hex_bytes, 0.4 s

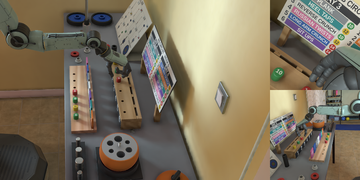R 5 1132 1498, 3 100 2, 99 -3 14, 40, tips 20 27 149, 30 86 150, 8 85 150, -14 48 79. Base. Camera 1254, 5 63 77, 100 -8 0

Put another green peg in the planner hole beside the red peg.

64A4057848007E67E5A7F800800800800800800800800800800800800800800800
